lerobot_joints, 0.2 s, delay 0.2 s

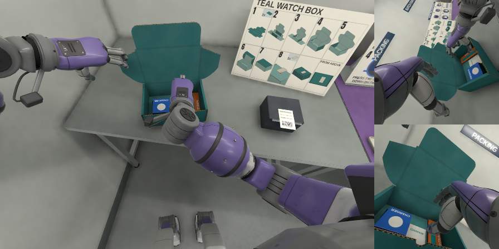R joints 30 13 -52 114 -37 -79 64, 470 -14 960, 50 -2 -86, 85 -16 50, 57, tips 15 11 125, 24 82 125, 6 83 125, -10 41 66. L joints 42 57 -22 124 69 -58 -36, 472 180 1088, 53 0 -85, -30 94 -18, 86, tips 15 3 124, 24 -97 126, 7 -97 125, -10 -40 66. Torso joints 510. Base. Head -6 60. Camera 103 -7 1388, 50 -5 -87, -10 -99 0
{"right_j1.pos": 30.0, "right_j2.pos": 13.1, "right_j3.pos": -52.2, "right_j4.pos": 114.4, "right_j5.pos": -37.1, "right_j6.pos": -78.7, "right_j7.pos": 63.7, "right_grip.pos": 59, "right_thumb_x.pos": 14.7, "right_thumb_y.pos": 10.6, "right_thumb_z.pos": 124.5, "right_index_x.pos": 23.8, "right_index_y.pos": 82.0, "right_index_z.pos": 125.4, "right_middle_x.pos": 5.7, "right_middle_y.pos": 82.7, "right_middle_z.pos": 125.1, "right_ring_x.pos": -9.9, "right_ring_y.pos": 40.5, "right_ring_z.pos": 65.9, "left_j1.pos": 41.9, "left_j2.pos": 57.0, "left_j3.pos": -21.9, "left_j4.pos": 123.8, "left_j5.pos": 68.9, "left_j6.pos": -57.8, "left_j7.pos": -36.3, "left_grip.pos": 89, "left_thumb_x.pos": 14.7, "left_thumb_y.pos": 3.3, "left_thumb_z.pos": 124.1, "left_index_x.pos": 24.1, "left_index_y.pos": -97.0, "left_index_z.pos": 125.7, "left_middle_x.pos": 6.6, "left_middle_y.pos": -97.4, "left_middle_z.pos": 125.4, "left_ring_x.pos": -10.1, "left_ring_y.pos": -40.0, "left_ring_z.pos": 66.2, "t1.pos": 509.9, "forward.pos": 0.0, "left.pos": 0.0, "turn_left.pos": 0.0, "pan.pos": -5.8, "tilt.pos": 60.2}

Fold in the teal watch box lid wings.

{"right_j1.pos": 30.4, "right_j2.pos": 13.2, "right_j3.pos": -52.8, "right_j4.pos": 116.9, "right_j5.pos": -36.8, "right_j6.pos": -81.2, "right_j7.pos": 62.6, "right_grip.pos": 59, "right_thumb_x.pos": 14.7, "right_thumb_y.pos": 10.9, "right_thumb_z.pos": 124.5, "right_index_x.pos": 23.8, "right_index_y.pos": 81.9, "right_index_z.pos": 125.4, "right_middle_x.pos": 5.8, "right_middle_y.pos": 82.7, "right_middle_z.pos": 125.1, "right_ring_x.pos": -10.0, "right_ring_y.pos": 40.9, "right_ring_z.pos": 65.4, "left_j1.pos": 41.9, "left_j2.pos": 56.9, "left_j3.pos": -21.9, "left_j4.pos": 123.7, "left_j5.pos": 68.9, "left_j6.pos": -57.8, "left_j7.pos": -36.3, "left_grip.pos": 89, "left_thumb_x.pos": 14.7, "left_thumb_y.pos": 4.1, "left_thumb_z.pos": 124.1, "left_index_x.pos": 24.1, "left_index_y.pos": -96.4, "left_index_z.pos": 125.7, "left_middle_x.pos": 6.6, "left_middle_y.pos": -96.8, "left_middle_z.pos": 125.4, "left_ring_x.pos": -10.1, "left_ring_y.pos": -40.0, "left_ring_z.pos": 66.3, "t1.pos": 510.1, "forward.pos": -0.1, "left.pos": 0.0, "turn_left.pos": 0.0, "pan.pos": -5.8, "tilt.pos": 60.2}
